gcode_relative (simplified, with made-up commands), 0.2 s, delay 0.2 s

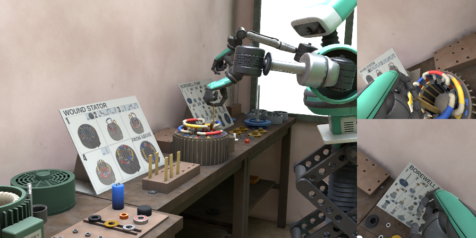R 501 -473 1064, -12 3 -99, 96 -26 -12, 12, tips 18 28 107, 17 67 107, 7 43 74, -10 40 65, -22 39 59. L 492 -44 968, 12 2 -99, -99 -8 -12, 0, tips 17 -37 106, 20 -52 108, 7 -45 65, -10 -42 58, -22 -41 52. Base. Camera 260 1711 1250, 21 -96 -18, -98 -21 1

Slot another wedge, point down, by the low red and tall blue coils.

T1 G91 G1 X0.0 Y0.0 Z0.0 A0.0 B0.0 C0.0 S12.1
T2 G91 G1 X-0.7 Y1.0 Z-4.9
